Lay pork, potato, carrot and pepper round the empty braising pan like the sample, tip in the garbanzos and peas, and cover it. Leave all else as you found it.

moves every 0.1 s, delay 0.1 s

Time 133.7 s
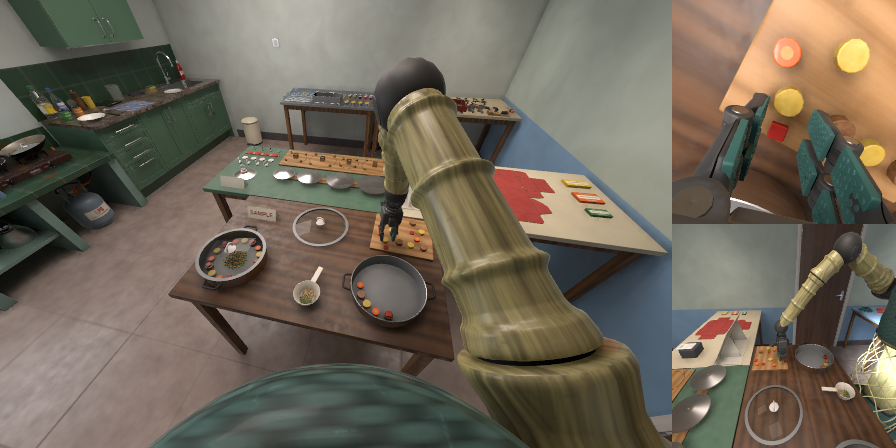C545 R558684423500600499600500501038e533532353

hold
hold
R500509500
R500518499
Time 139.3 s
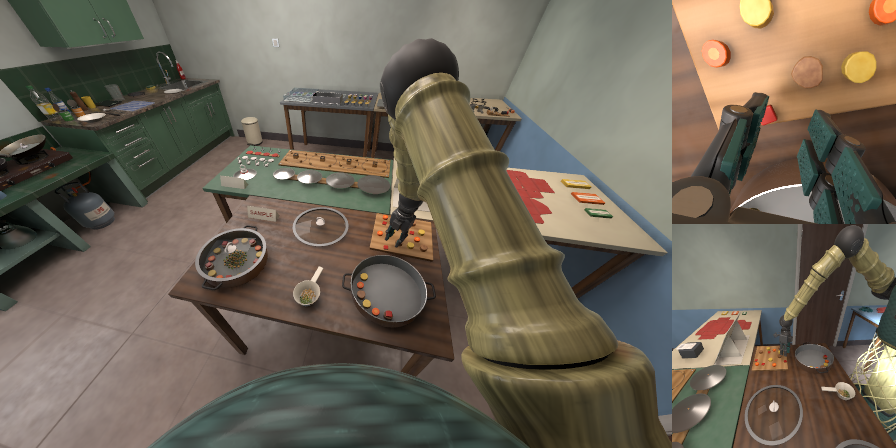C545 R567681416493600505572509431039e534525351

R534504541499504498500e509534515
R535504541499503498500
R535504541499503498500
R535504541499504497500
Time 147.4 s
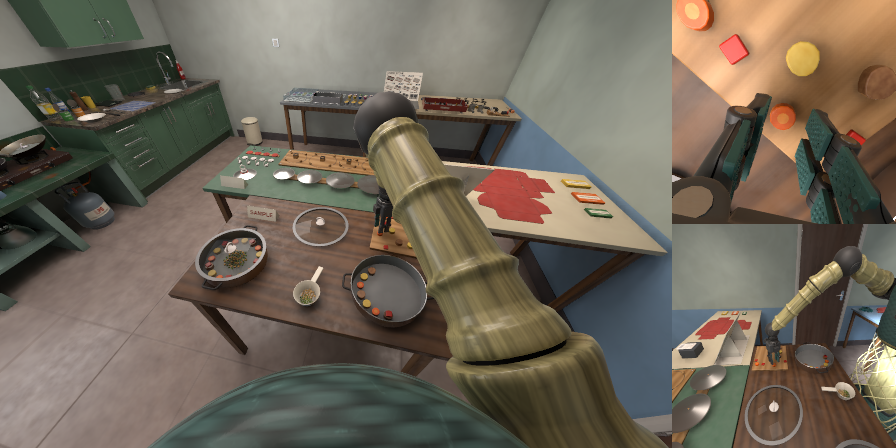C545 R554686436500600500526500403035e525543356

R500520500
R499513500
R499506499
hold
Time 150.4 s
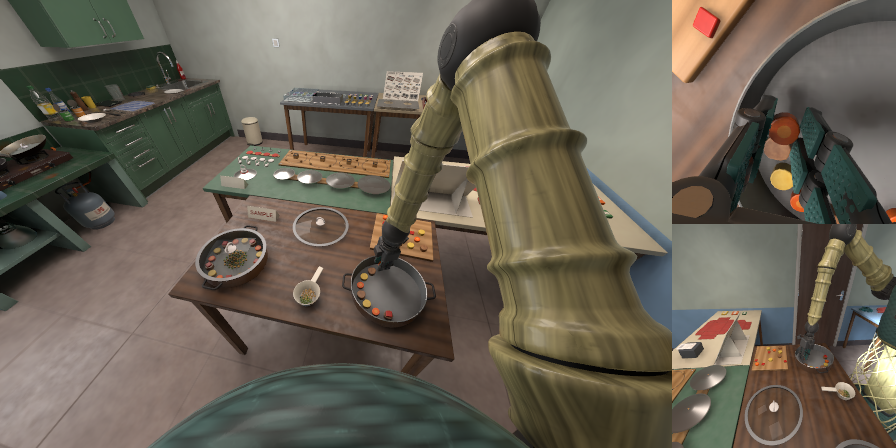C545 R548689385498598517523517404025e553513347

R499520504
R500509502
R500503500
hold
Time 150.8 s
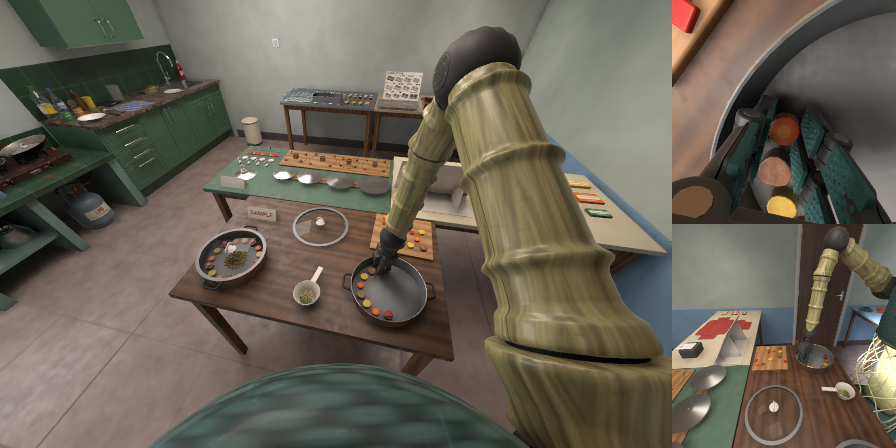C545 R549696386498599517523517404025e556522352

hold
R500500500
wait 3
R500500500500500500507
hold
hold
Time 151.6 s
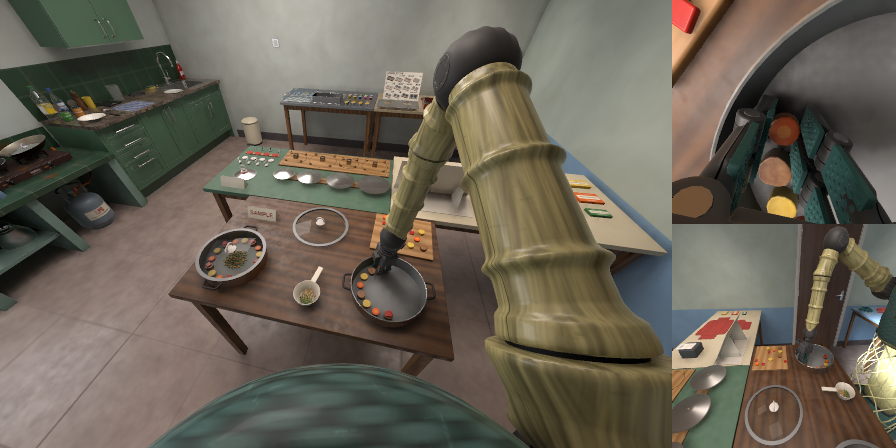C545 R549696386498599517523517404025e556522352

hold
R499495500
R499483499
R500471499
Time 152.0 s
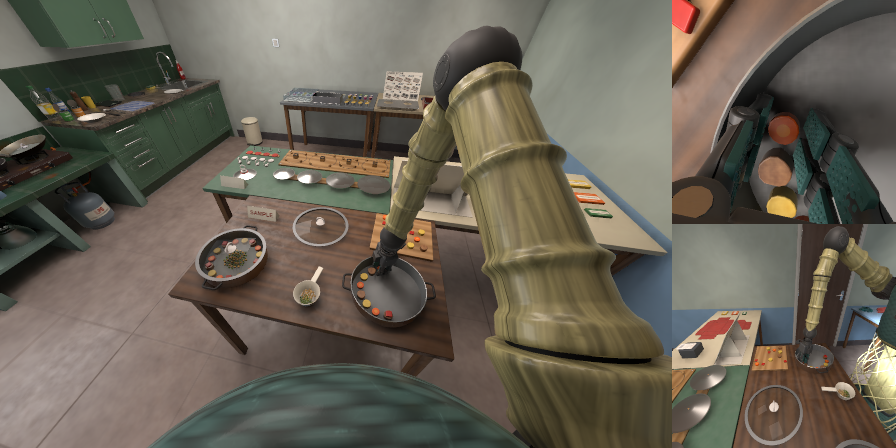C545 R548696386498599517523517404032e556521351

R502464499
R505466505499502499500
R509479519498504500500
R513492533497505500500
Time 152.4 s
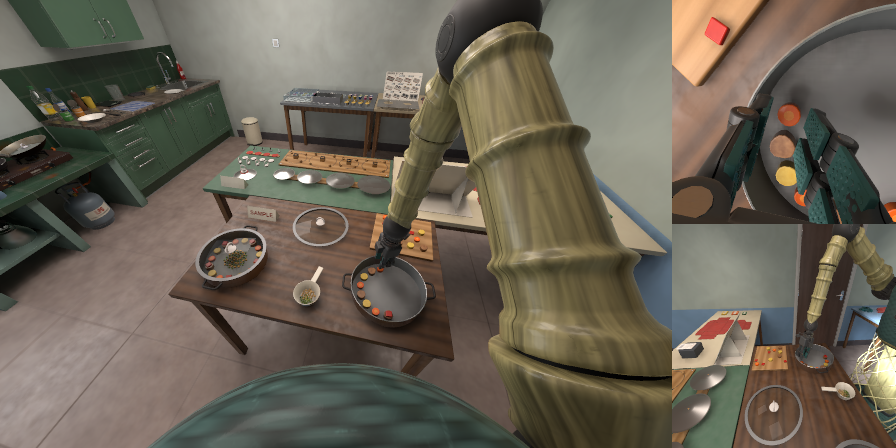C545 R549682387498599517522517404032e549509345

R516501542495506500500
R517505546495506500506
R517506547496506500500
R518506547497507499500
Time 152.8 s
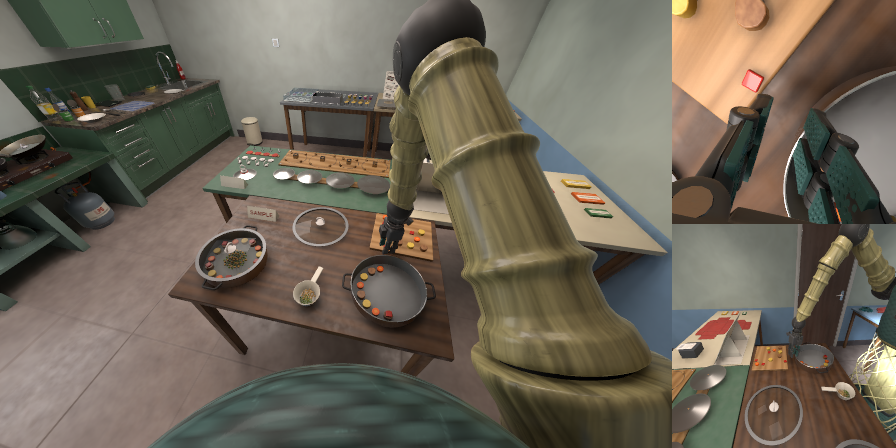C545 R556680404499599511514511401032e536516346

R518506547497507499500
R518506547497507500500
R518506547497507500500
R516505543497506500500
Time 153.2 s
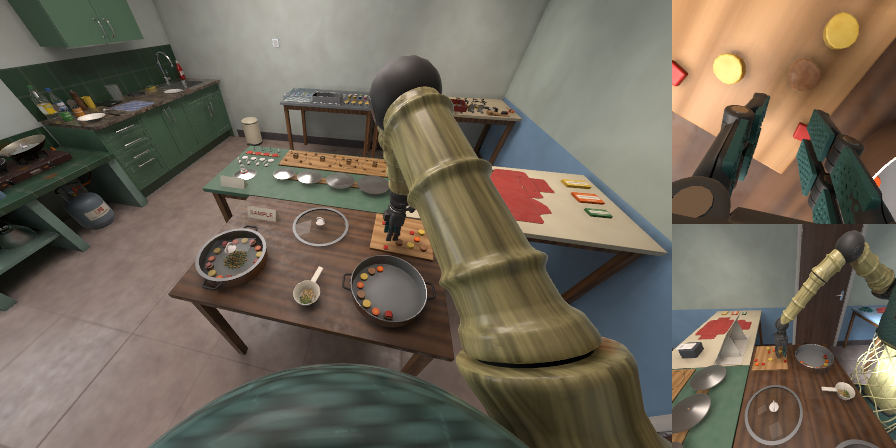C545 R564683425500600504503504400038e531532353

R512504533498505500500
R508503521499503500500
R504501508
hold
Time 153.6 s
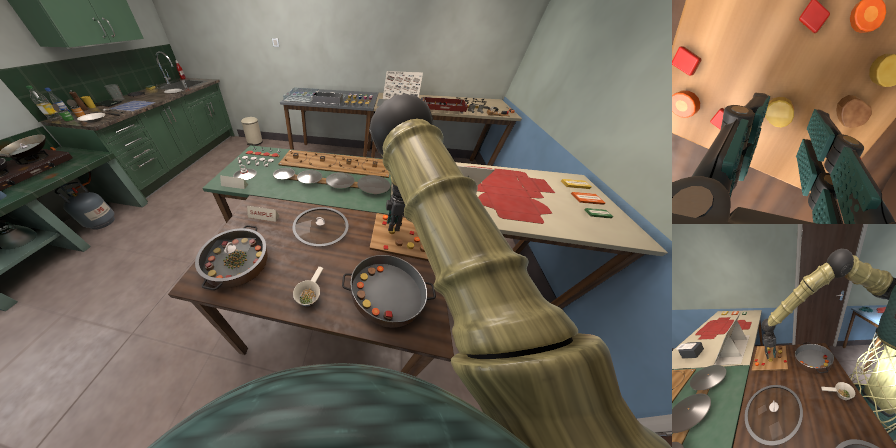C545 R569685439500600499496499400038e533546358

hold
hold
R500509500
R500518500
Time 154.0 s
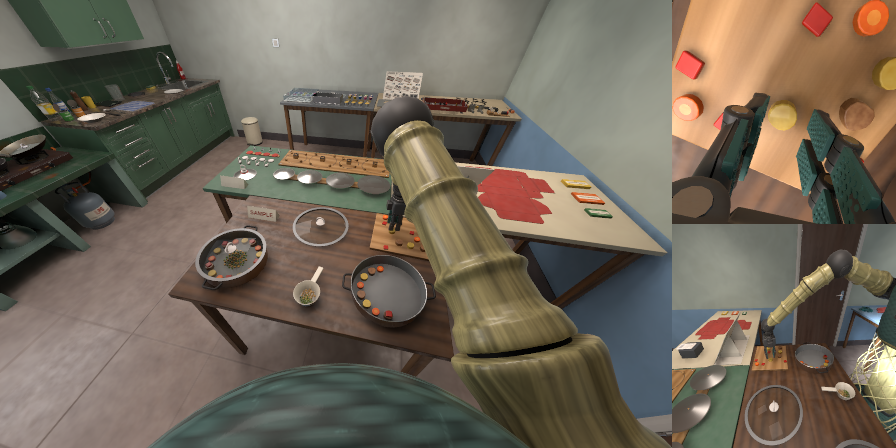C545 R569685440500600500496500400038e534546359

R500521499
R500517500
R500508500
R499502499
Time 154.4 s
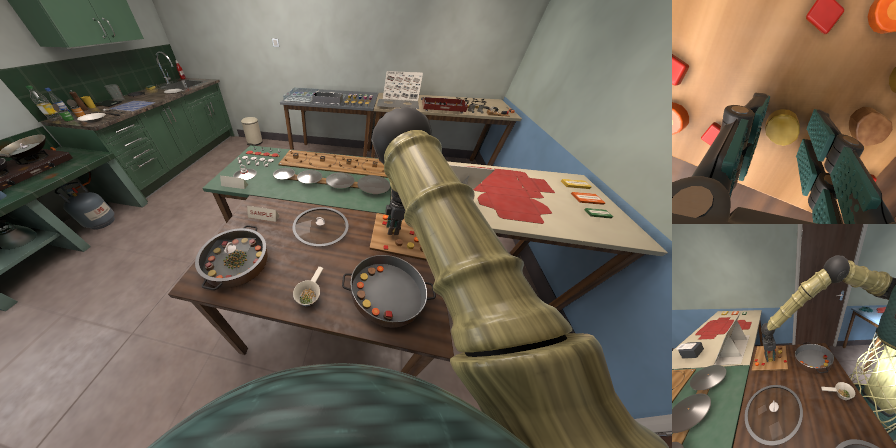C545 R569693440500600500496500400038e535552360

hold
R500500500500500500489
hold
hold
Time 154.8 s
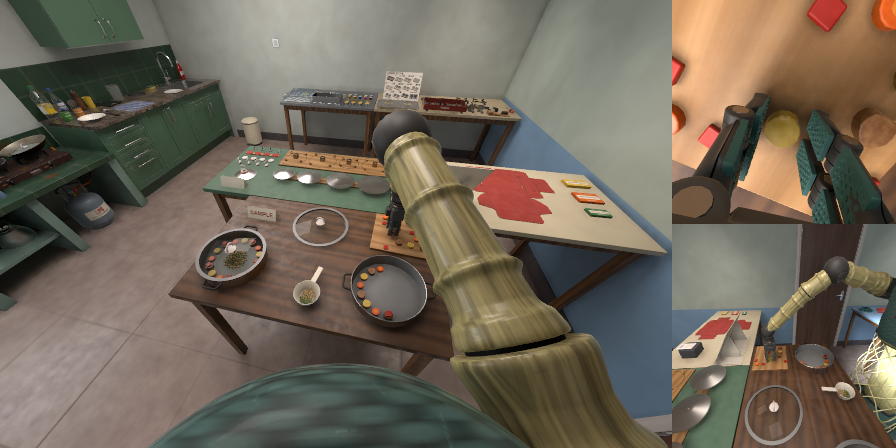C545 R569693440500600500496500400032e535552360

R500499500500500500497
hold
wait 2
R499486499
R499472498
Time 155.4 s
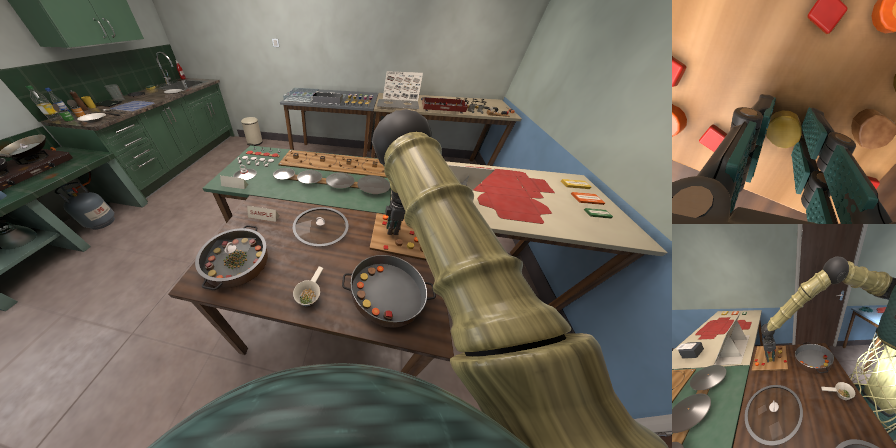C545 R569693440500600500496500400028e535552360

R498463493501501499500
R496465483501502499500
R493476469502504499500e484463484
R491489457503506499500e484464483
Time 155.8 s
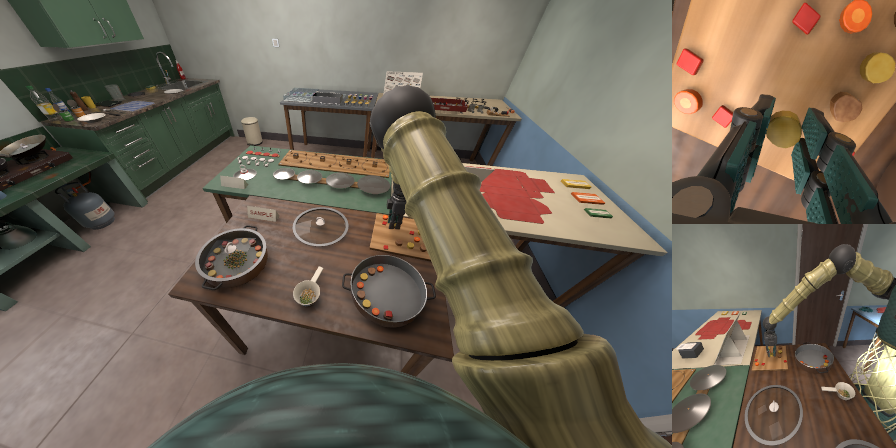C545 R568680436500600501494501400028e532539356

R489496450504507499500e487466483
R489498448504508499500e493467483
R489500447504508500500e498469484
R489500447504507500500e505470485
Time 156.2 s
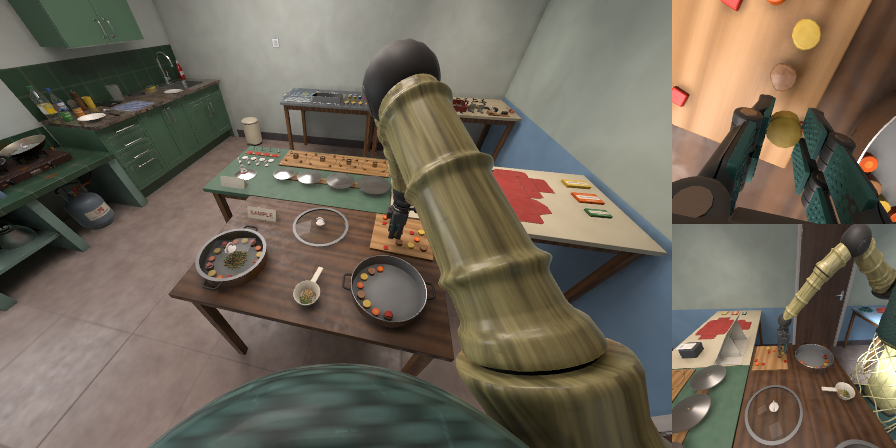C545 R564677416502600508484508402028e527523348

R489500448504507499500e514470486
R489502450503507499500
R491511457503506500500
R493522468502505500500
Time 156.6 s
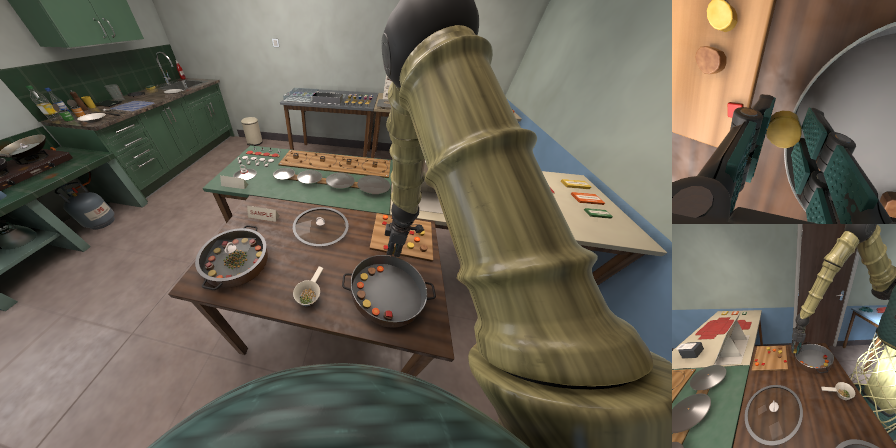C545 R560677393505599514473515405028e534510343

R497532483501503500500
R499537496
R500532502
R501522503
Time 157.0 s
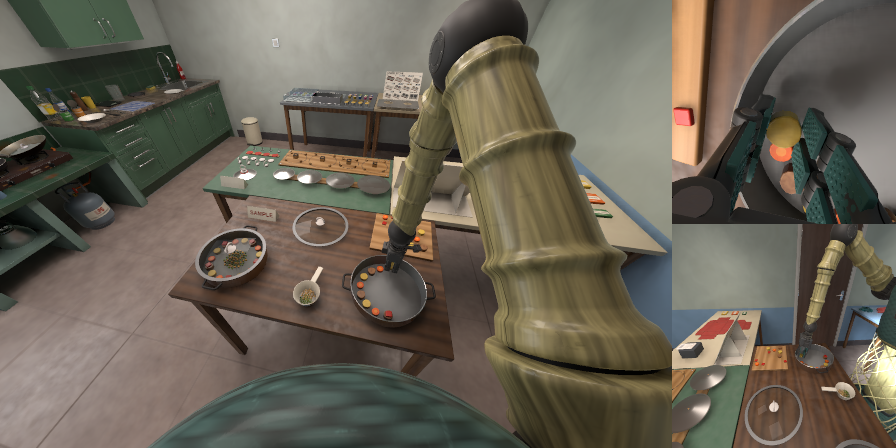C545 R558690384506598517468518407028e552516348

R500510502
R500502501
hold
R500500499
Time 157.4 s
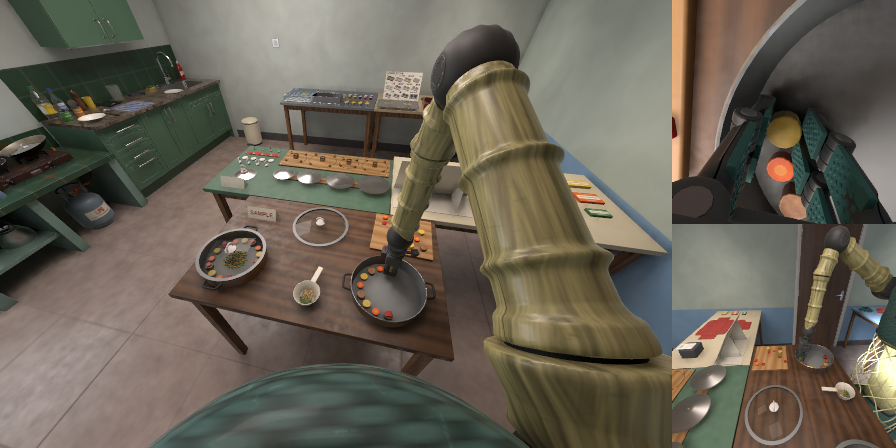C545 R558696385506598517469517407028e555522352

R500500499500500500506
hold
hold
hold
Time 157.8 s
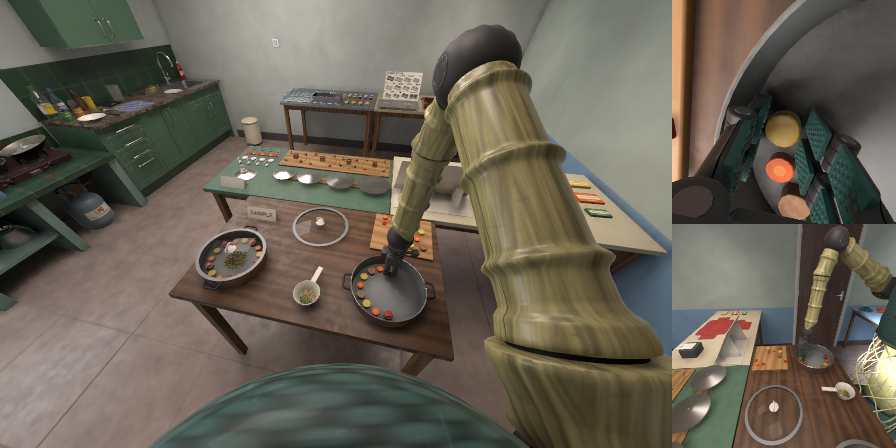C545 R559696385506598517469517407034e556521352

R499497500
R499487500
R500475499
R499464497
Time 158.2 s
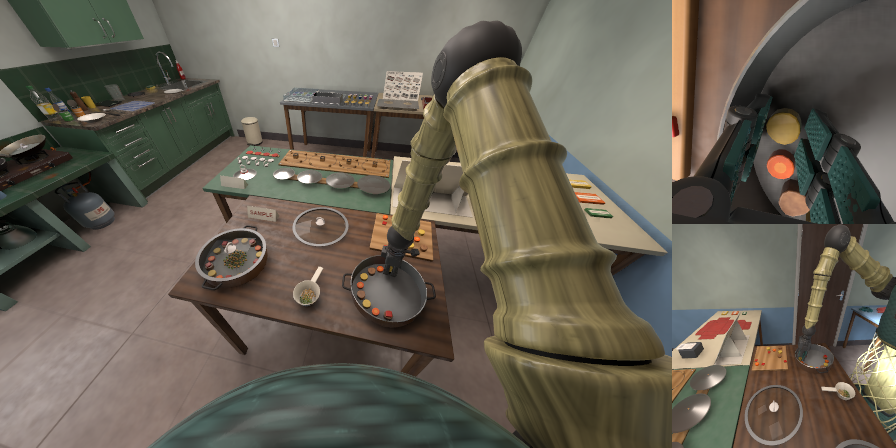C545 R558694385505598516469517407034e554519350

R499461496
R503470504499502500500
R508485516497504501500
R513498530496506502500
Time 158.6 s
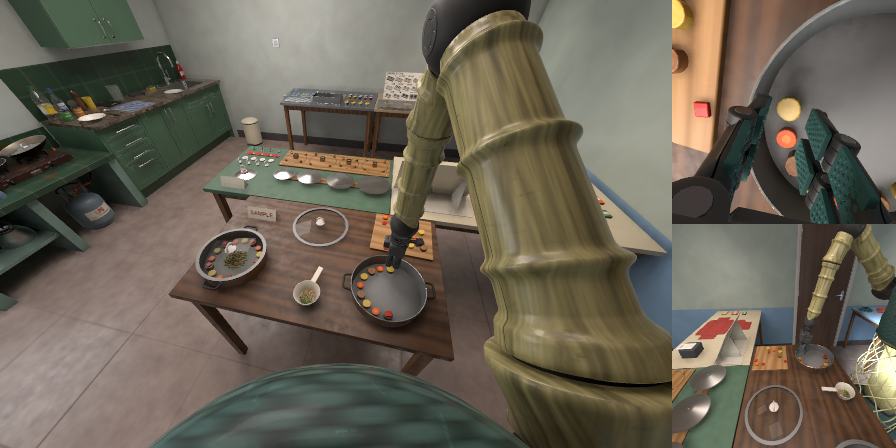C545 R559679385505598516468517407034e543507343

R517507540495507502500
R519510544495508502500
R519510544495508502505
R519510543495508502500e506534518
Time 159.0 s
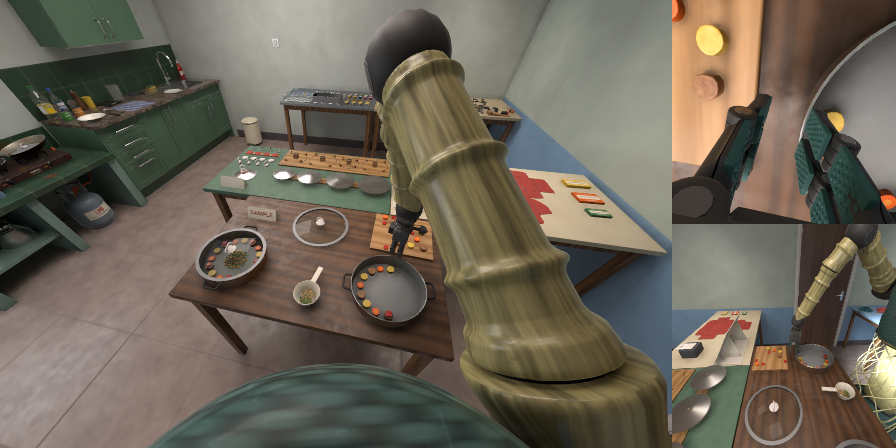C545 R566680401503600508458509410034e526520346

R519510541496508502500e516531518
R517507533497506501500e512526514
R510505523498504501500e507519509
R504502512
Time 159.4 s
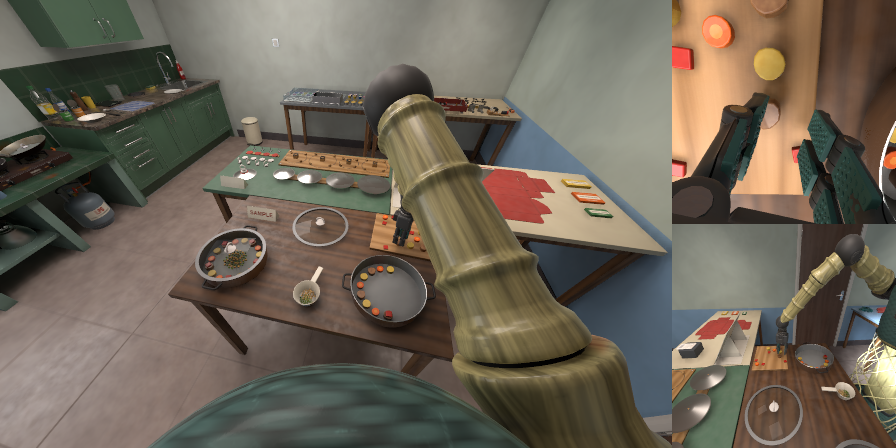C545 R573684418501600500448501415039e528534353

hold
hold
hold
hold
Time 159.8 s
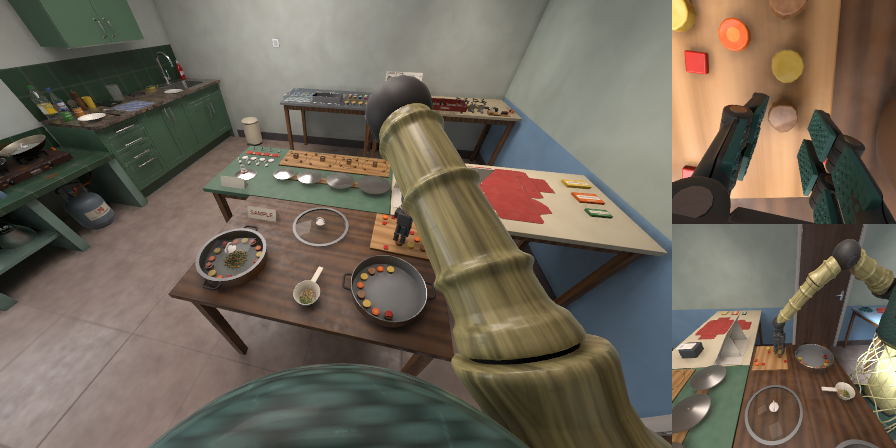C545 R574685421500600500446500416039e530537355

hold
R500509500
R499518500
R499520500
